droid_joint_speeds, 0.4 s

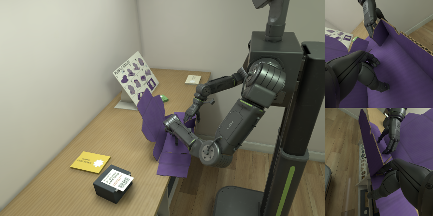R joints 6 40 -39 109 47 -54 -16, 381 -121 817, -6 2 -100, 58 82 -2, 63, tips 12 2 105, 17 75 108, 3 81 105, -11 81 102, -23 80 90. L joints 24 26 -49 91 57 -58 -39, 438 41 814, 0 0 -100, -25 97 0, 58, tips 12 -4 105, 17 -75 105, 4 -75 104, -10 -76 102, -23 -77 91. Torso joints 814. Base. Camera 145 979 1629, 31 -79 -53, -94 -32 -7

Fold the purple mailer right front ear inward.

[0.18, -0.08, -0.17, -0.08, 0.27, -0.20, -0.30, 0.10, 0.000, 0.000, 0.000, 0.000, 0.009, -0.008, 0.001, -0.005, 0.000, 0.000, 0.000, 0.000, 0.000, 0.000, 0.000, 0.00, 0.00, 0.00, 0.00, 0.00, 0.00, 0.00, 0.28, 0.000, 0.000, 0.000, 0.000, 0.000, 0.000, 0.000, 0.000, 0.000, 0.000, 0.000, 0.000, 0.000, 0.000, 0.000, 0.000, 0.000, 0.000, 0.000]
